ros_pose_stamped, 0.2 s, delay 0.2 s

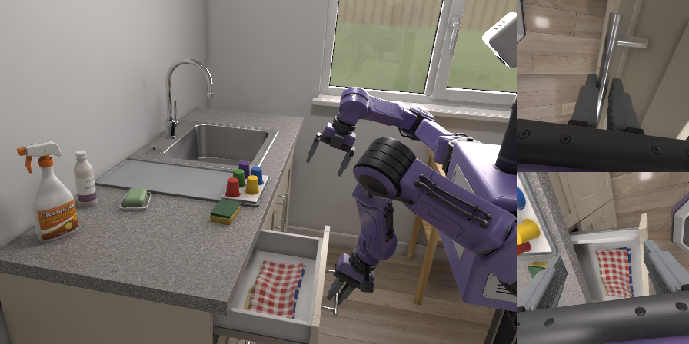R 445 -295 1062, 30 -1 -95, -95 2 -30, 94. L 370 -16 794, 40 0 -92, 92 -1 40, 17. Base. Camera 419 902 1555, 18 -90 -41, -98 -21 4
right_pose: {position: {x: 0.4447, y: -0.2951, z: 1.0616}, orientation: {x: -0.691, y: 0.707, z: -0.108, w: 0.105}}
right_gripper: {position: 0.0940}
left_pose: {position: {x: 0.3704, y: -0.0165, z: 0.7942}, orientation: {x: 0.695, y: 0.691, z: 0.142, w: 0.143}}
left_gripper: {position: 0.0167}
base: {forward: 0.0000, left: 0.0000, turn_left: 0.000}

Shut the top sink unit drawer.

right_pose: {position: {x: 0.4454, y: -0.2951, z: 1.0613}, orientation: {x: -0.691, y: 0.707, z: -0.108, w: 0.104}}
left_pose: {position: {x: 0.4072, y: -0.0165, z: 0.7949}, orientation: {x: 0.687, y: 0.682, z: 0.177, w: 0.177}}
left_gripper: {position: 0.0161}
base: {forward: 0.0002, left: 0.0000, turn_left: 0.000}
